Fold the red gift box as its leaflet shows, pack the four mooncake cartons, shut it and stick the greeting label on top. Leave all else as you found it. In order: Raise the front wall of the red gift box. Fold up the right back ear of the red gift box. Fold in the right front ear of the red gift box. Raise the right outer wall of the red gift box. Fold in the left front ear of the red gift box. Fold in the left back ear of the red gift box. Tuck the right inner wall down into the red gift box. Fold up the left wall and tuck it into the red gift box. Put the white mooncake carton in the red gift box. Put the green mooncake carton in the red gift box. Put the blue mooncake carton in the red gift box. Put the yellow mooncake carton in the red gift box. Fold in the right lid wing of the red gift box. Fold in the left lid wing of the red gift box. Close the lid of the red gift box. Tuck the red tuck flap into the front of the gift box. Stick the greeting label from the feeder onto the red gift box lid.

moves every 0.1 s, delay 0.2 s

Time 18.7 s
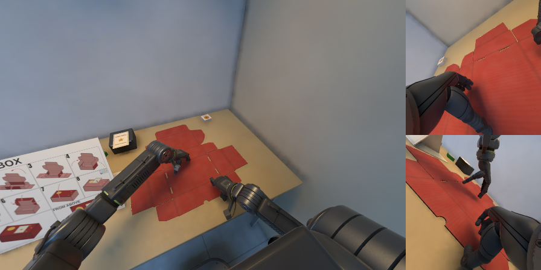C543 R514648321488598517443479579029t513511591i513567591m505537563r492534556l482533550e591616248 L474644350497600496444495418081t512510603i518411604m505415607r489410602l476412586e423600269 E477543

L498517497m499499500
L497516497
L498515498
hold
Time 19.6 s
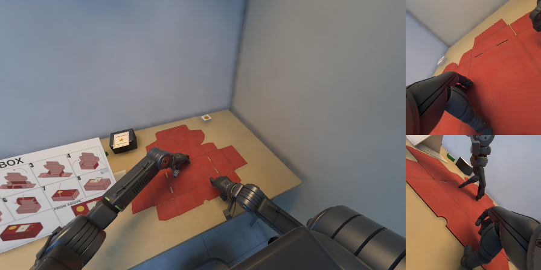C543 R514648322488598517443479579029t513511591i513567591m505537563r492534556l482533550e591616249 L473649351499600500443500418081t512510603i518411604m504410603r489410602l476412586e423603268 E477543

R500502503
Lm498501504
R500501503
hold
Lm499500503
hold
R500502502
R500509502499500499500 Lm499500502
R501516502
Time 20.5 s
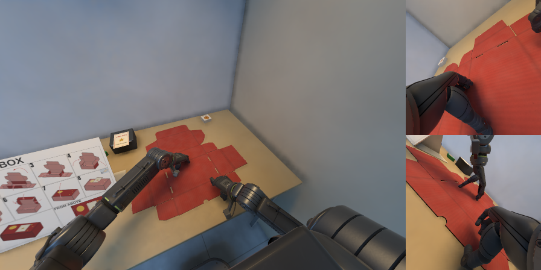C543 R514648322488598517443479579029t513511591i513567591m505537563r492534556l482533550e591616250 L473649351500600501443501418081t512510603i518411604m503411606r489410602l476412586e423603268 E477543

R500515504
R498510506
R497506508
R496505510 Lm499500501
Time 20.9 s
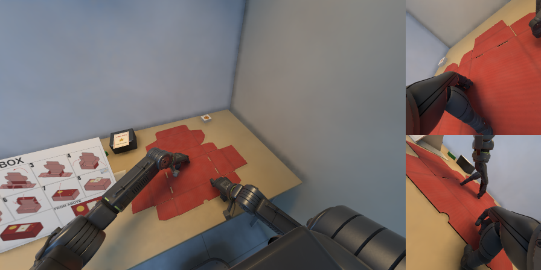C543 R514651322488598517443480579029t513511590i513567591m505537563r492534556l482533550e590616250 L473649351500600501443501418081t512510603i517411604m503410606r489410602l476412586e423603268 E477543

R497501508505500504500
R499496505511500509500
R500492504516500513500t500501500
R500489503519500514500t500502500 Lm500501502
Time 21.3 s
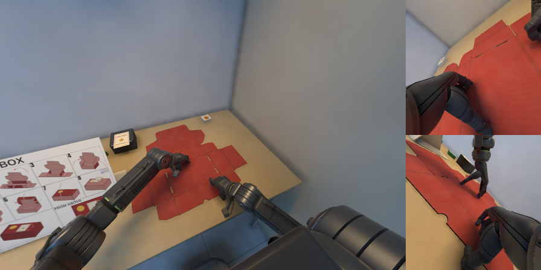C543 R513651324488598517443479579030t513510591i513567591m505537563r492534556l482533550e589617251 L473649351499600501443501418081t512510603i518411604m503409605r489410602l476412586e423603269 E477543

R500485504519500513500t499503499
R499483505517500512500t499504499 Lm501504503
R496479509513500509500 Lm501506504
R494475513509500506500t500501500 Lm501507504
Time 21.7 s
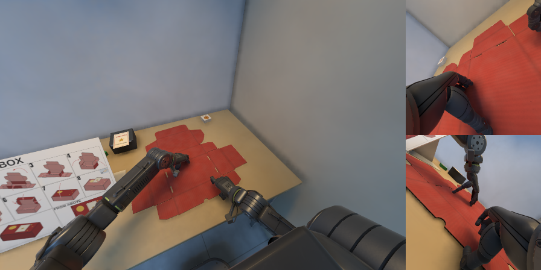C543 R513648324475591534447457573031t513509591i513567591m505537563r492534556l482533550e590615241 L473649351499600501443500418081t512510603i517411604m502406604r489410602l476412586e423603268 E477543

R490473521t500499500 Lm501508504
R487473528501500501500 Lm501509504
R484478535497500498500 Lt500501500m501510504
R482485539493500495500 Lm501510504
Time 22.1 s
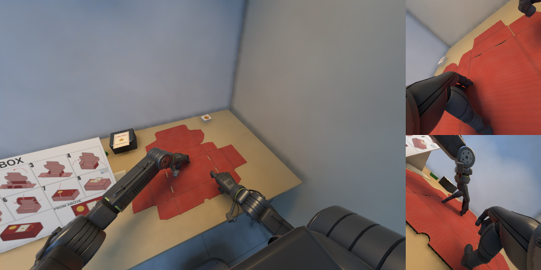C543 R511640328468583545451445568028t513512591i513567591m505537563r492534556l482533550e589616240 L473649351499600501444501417081t513510603i518411604m503406604r489410602l476412586e423603268 E477543

R481494541489500493500 Lm501511504
R480501541487500491500 Lm501512503
R481510540486500490500
R482515537486500490500 Lm501513503
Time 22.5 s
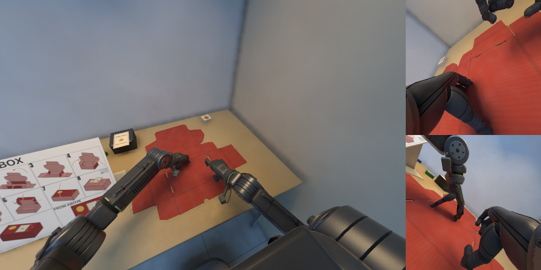C543 R506634339471587540449451571029t513511591i513567591m505537563r492534556l482533550e585620257 L473649351499600501444501417081t512511603i518411604m503407605r489410602l476412586e423603268 E477543

R486517530488500491500 Lt500499500
R489516522490500493500 Lm502513504
R494512513 Lm502514504
hold
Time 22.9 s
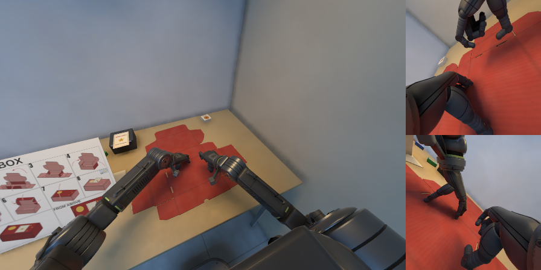C543 R500638350481595526445468577029t513511591i513567591m505537563r492534556l482533550e578621275 L473649351500600501444501417081t512511603i518411604m503408604r489410602l476412586e423603268 E477543

R499503503499500499500 Lm501515504
hold
Lm501516504
hold
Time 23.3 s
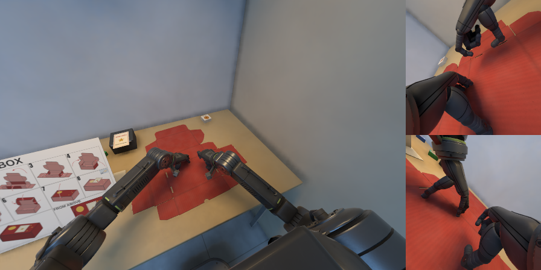C543 R499641354485597521444474578029t513511591i513567591m505537563r492534556l482533550e575621279 L473649351500600501444501417081t513510603i518411604m503408604r489410602l476412586e423603268 E477543

Lm501517504
hold
R499500499 Lm501518504
hold
Lm501519504
hold
Lm501520504
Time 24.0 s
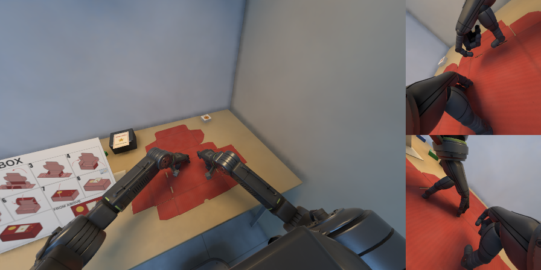C543 R499641353485597521444474578029t513511591i513567591m505537563r492534556l482533550e575621279 L473649351500600501444501417081t512510603i518411604m503408604r489410602l476412586e423603268 E477543

hold
Lm501520504
hold
Lm501521504
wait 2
Lm501521503
Lm501522503
R500497499
R502485495
R506477487
R513485473499500499500
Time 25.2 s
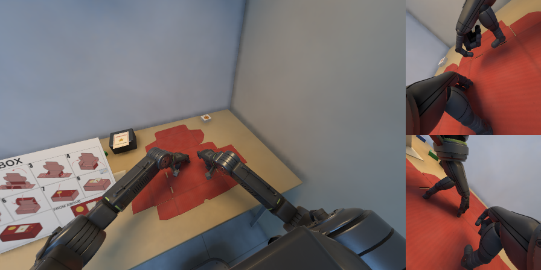C543 R499641353485597521444474579029t513511591i513567591m505537563r492534556l482533550e575621279 L473649351500600502444501417081t513510603i518411604m503409605r489410602l476412586e423603268 E477543

R520498460498499499500 Lm502522503
R525509452498499498500 Lm502523503
R526514448498499498500
R527516447498500498500
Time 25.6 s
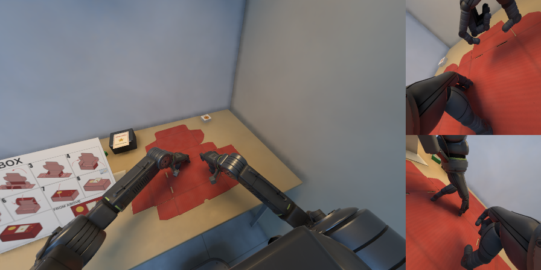C543 R504637344485597520443475579029t513511591i513567591m505537563r492534556l482533550e580620275 L473649351500600502443501418081t513510603i518411604m503409605r489410602l476412586e423603268 E477543

R524518450497500499500
R519524461 Lm501523502
R513528474498499499500
R506522486 Lm501524502
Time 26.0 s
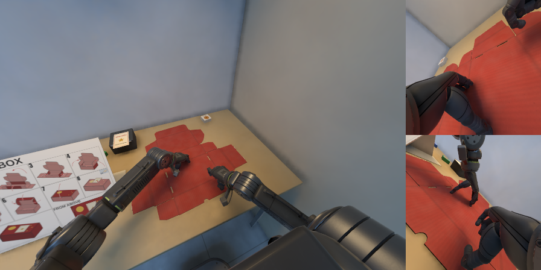C543 R512642327487597518443478579029t513511591i513567591m505537563r492534556l482533550e590616260 L473649351500600502444501417081t513510603i518411604m503409605r489410602l476412586e423603268 E477543

hold
R500505498
Lm502524502
hold
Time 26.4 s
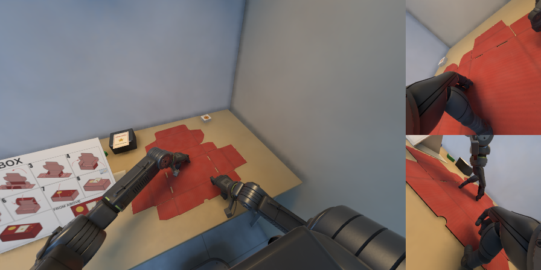C543 R514648322487598517442479579029t513511591i513567591m505537563r492534556l482533550e593614252 L473649351500600501444501417081t513510603i518411604m503410605r489410602l476412586e423603268 E477543

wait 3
Lm502524502
hold
Lm502525502
hold
R500504500
R500508500499500499500
R500512501
R499513501499500499500
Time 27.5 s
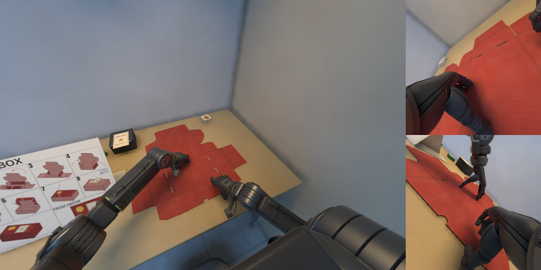C543 R514649322487598517442479579029t513511591i513567591m505537563r492534556l482533550e593614252 L473649352500600502444501417081t513510603i518411604m503410605r489410602l476412586e423603268 E477543

R498510503
R497506505
R496506507t501500500
R496505509 Lm502526502
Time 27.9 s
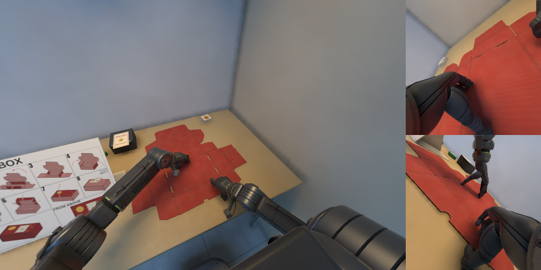C543 R515651323488598516442480579029t512511590i513567591m505537563r492534556l482533550e592615252 L473649352500600502444501417081t513510603i518411604m503409605r489410602l476412586e423603268 E477543

R497502507505500504500 Lm502527502
R498497504512500509500
R499492502517500512500
R499489502519500514500 Lm502527502
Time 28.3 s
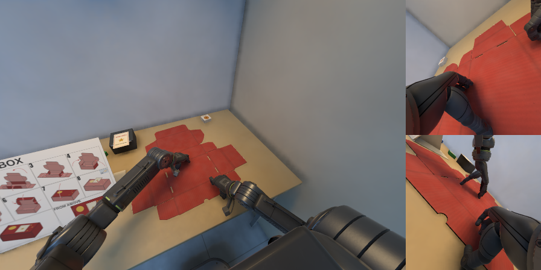C543 R514651325488598516442480579030t513510591i513567591m505537563r492534556l482533550e592615254 L473649352499600501444501417081t513510603i518411604m503409605r489410602l476412586e423603268 E477543

R499486502519500514500
R498483504517500513500t499504499 Lm502527502
R495478508513500510500
R492474514509500507500t498506498
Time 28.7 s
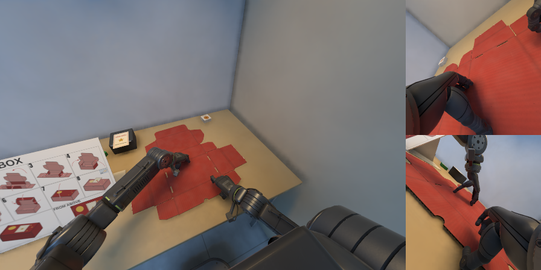C543 R513648325475591534446458573032t514508592i513567591m505537563r492534556l482533550e592614244 L473649352499600501444501417081t513510603i518411604m503409605r489410602l476412586e423603268 E477543

R488472522
R485473530t499506498
R480477537499500499500t499507498
R478485542495500495500 Lm505523502
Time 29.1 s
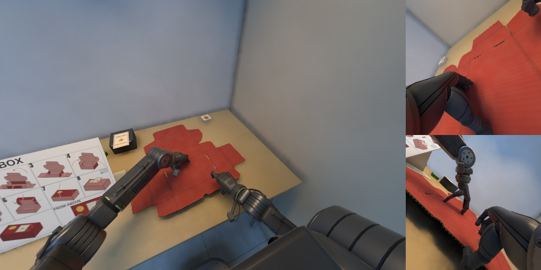C543 R512640328468584543450446568031t513508591i513567591m505537563r492534556l482533550e591614242 L472649352499600501444501417081t512510603i518411604m500412605r489410602l476412586e423603269 E477543

R476495545491500492500
R478500544488500491500 Lm506522502
R480508541486500490500t499501500 Lm506521503
R481514538486500490500t499500500
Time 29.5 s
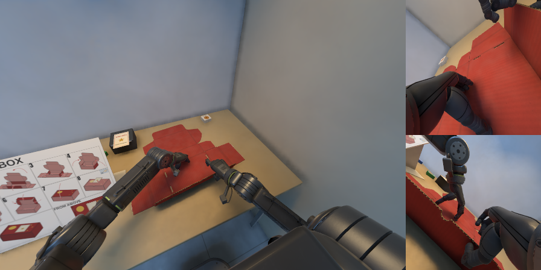C543 R506634339471587540448451570026t513514590i513567591m505537563r492534556l482533550e588618258 L473649352499600502444501417081t512510603i518411604m501413605r489410602l476412586e423603268 E477543

R484517531488500491500t499499500 Lm506520503
R488517524490500493500t499499500
R493512515493500495500t499499500 Lm506519503
R497507508t499499500 Lm506518503
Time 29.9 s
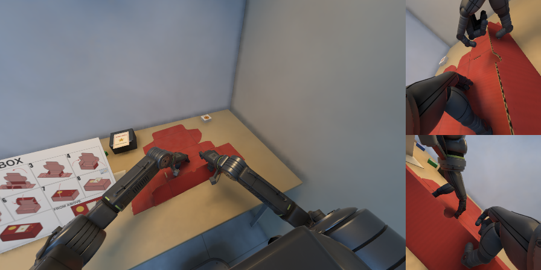C543 R501638351481595526444467576026t513514590i513567591m505537563r492534556l482533550e580619277 L473649352499600502444501417081t512510603i518411604m502413605r489410602l476412586e423603268 E477543

hold
Rt498500500 Lm507518503
Rt498500500
hold
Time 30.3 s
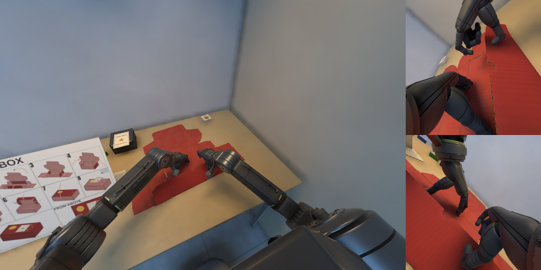C543 R499640354485597520443475578028t514511590i513567591m505537563r492534556l482533550e577619282 L472649352499600502445501417081t512510603i518411604m502412606r489410602l476412586e423603268 E477543

Lm507518502
Lm507517502
Rt498501500
R500505503
hold
Lm507516502
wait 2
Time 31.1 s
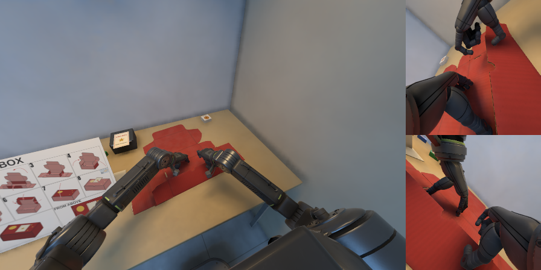C543 R499640354485597520443475578029t513511591i513567591m505537563r492534556l482533550e577619283 L472649352499600502445501417081t512510603i518411604m503412605r489410602l476412586e423603268 E477543

Lm507515503
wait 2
Rt498502500
Lm507515503
R498505506501498501500
R495505509501496501500 Lm508514503
R494505510t497502499
hold
Rt497505499
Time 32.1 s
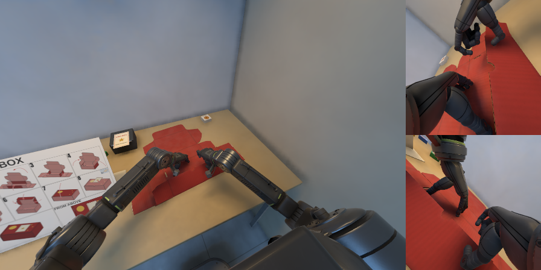C543 R499640355485597520442475577030t513509591i513567591m505537563r492534556l482533550e577619283 L472649352499600502445501416081t512510603i518411604m503411605r489410602l476412586e423603268 E477543

Rt497506499
Rt498507499
Lm507514503
Rt498508498
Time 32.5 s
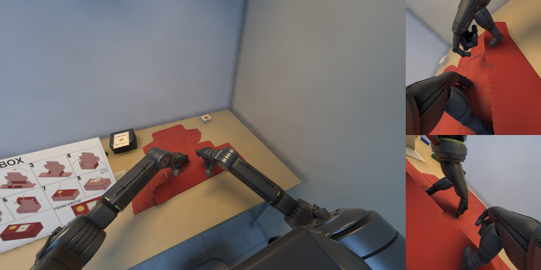C543 R498640356485597520440475576032t513508591i513567591m505537563r492534556l482533550e576618285 L472649352499600502445501416081t512510603i518411604m504411605r489410602l476412586e423603269 E477543

hold
Rt498508498
Rt498507498 Lm506514503
Rt498507498
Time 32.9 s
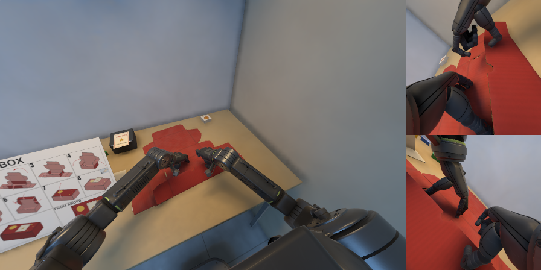C543 R498640356485597520440475576030t513510591i513567591m505537563r492534556l482533550e576618285 L472649352499600501445501416081t512510603i518411604m504411605r489410602l476412586e423603269 E477543

R498505506500499500500 Lm506513503
hold
R498504505
hold
